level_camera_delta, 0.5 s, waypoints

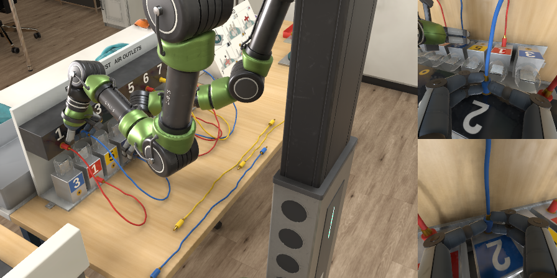R -288 943 1222, -40 91 -13, -43 -30 -85, 5, tips 0 -10 125, 12 12 130, -12 13 131. L -388 766 1101, -4 91 41, -59 31 -74, 4, tips 0 9 125, 12 -12 131, -12 -13 132. Base. Camera 971, -1 58 81, 100 2 0

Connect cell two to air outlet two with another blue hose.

R497500502500501500520t500487504i500510500m500510499 L498501501500500500521t500514504i500490500m500491499 B499500500
